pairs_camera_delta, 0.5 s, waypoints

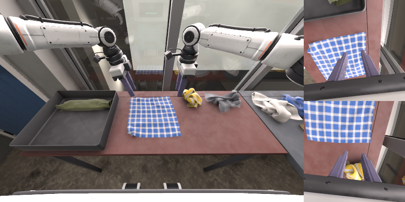R 144 -54 541, 0 68 73, -1 -73 68, 40. L -103 -54 540, 24 66 71, 0 -74 68, 40. Base. Head 0 49. Camera 1277, 0 -66 -75

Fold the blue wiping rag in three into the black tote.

R: position x=+0 y=+7 z=-14 rotation rx=+1.8 ry=+0.1 rz=+0.0 | L: position x=+1 y=+7 z=-14 rotation rx=+1.2 ry=-2.9 rz=+2.3 | base forward=+0 left=+0 turn_left=+0.0
